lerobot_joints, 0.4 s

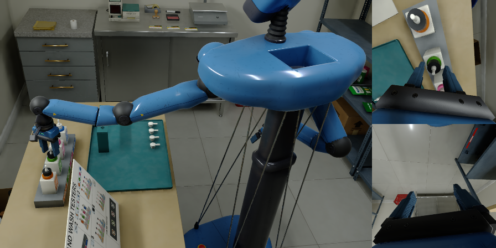R joints -4 -60 143 -3 -52 6, 211 -215 18, 52 0 -85, 0 100 0, 94. L joints 69 61 41 0 -104 -115, 312 821 160, -1 -2 -100, 72 69 -2, 46. Torso joints 683. Base. Camera -945 868 1160, 72 -39 -58, -43 -90 7
{"right_j1.pos": -4.4, "right_j2.pos": -60.2, "right_j3.pos": 143.1, "right_j4.pos": -3.2, "right_j5.pos": -51.6, "right_j6.pos": 5.7, "right_grip.pos": 100, "left_j1.pos": 69.0, "left_j2.pos": 61.0, "left_j3.pos": 41.2, "left_j4.pos": 0.1, "left_j5.pos": -103.7, "left_j6.pos": -115.2, "left_grip.pos": 49, "t1.pos": 682.8, "forward.pos": 0.0, "left.pos": 0.0, "turn_left.pos": 0.0}

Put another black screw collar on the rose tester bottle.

{"right_j1.pos": -3.8, "right_j2.pos": -60.1, "right_j3.pos": 143.1, "right_j4.pos": -2.7, "right_j5.pos": -51.7, "right_j6.pos": 4.9, "right_grip.pos": 100, "left_j1.pos": 64.0, "left_j2.pos": 51.0, "left_j3.pos": 64.1, "left_j4.pos": -6.8, "left_j5.pos": -108.6, "left_j6.pos": -122.5, "left_grip.pos": 58, "t1.pos": 682.7, "forward.pos": 0.0, "left.pos": 0.0, "turn_left.pos": 0.0}
